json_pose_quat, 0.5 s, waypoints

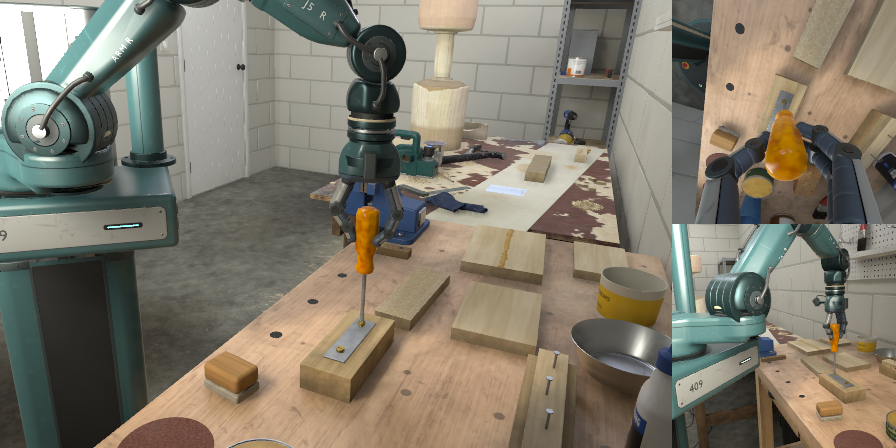R 292 414 177, 0 0 -100, 39 92 0, 19, tips 0 -17 122, 10 18 122, -10 15 122. Camera 890 146 417, -88 33 -33, 34 94 3
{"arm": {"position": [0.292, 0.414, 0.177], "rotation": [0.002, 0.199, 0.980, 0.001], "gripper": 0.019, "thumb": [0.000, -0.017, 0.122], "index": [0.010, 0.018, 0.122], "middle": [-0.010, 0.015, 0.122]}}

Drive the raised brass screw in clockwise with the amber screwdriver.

{"arm": {"position": [0.292, 0.414, 0.173], "rotation": [-0.001, 0.672, 0.740, -0.001], "gripper": 0.005, "thumb": [0.000, 0.006, 0.111], "index": [0.010, -0.005, 0.112], "middle": [-0.010, -0.001, 0.115]}}
